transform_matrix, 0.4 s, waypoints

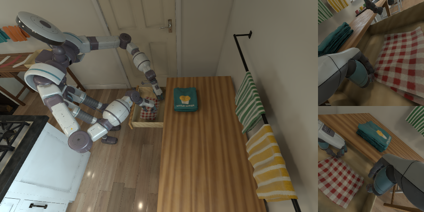R 693 -151 817, -15 -1 -99, 98 11 -15, 24, tips 21 36 153, 30 80 155, 6 80 154. L 747 80 686, 2 0 -100, -63 77 -1, 2, tips 22 -50 149, 30 -71 152, 6 -75 152. Base. Camera 958 -869 1886, -14 58 -81, 99 7 -12
right matrix: -0.114 0.982 -0.148 0.693 0.993 0.113 -0.013 -0.151 0.004 -0.148 -0.989 0.817; gripper: 0.024; thumb: 0.021 0.036 0.153; index: 0.030 0.080 0.155; middle: 0.006 0.080 0.154
left matrix: -0.773 -0.634 0.016 0.747 -0.634 0.773 -0.005 0.080 -0.009 -0.014 -1.000 0.686; gripper: 0.002; thumb: 0.022 -0.050 0.149; index: 0.030 -0.071 0.152; middle: 0.006 -0.075 0.152
base: 0.000 0.000 0.000

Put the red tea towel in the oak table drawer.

right matrix: -0.114 0.982 -0.148 0.693 0.993 0.113 -0.013 -0.150 0.004 -0.148 -0.989 0.817
left matrix: -0.773 -0.634 0.016 0.748 -0.634 0.773 -0.005 0.079 -0.010 -0.014 -1.000 0.687; gripper: 0.000; thumb: 0.023 -0.056 0.148; index: 0.030 -0.067 0.151; middle: 0.006 -0.071 0.152
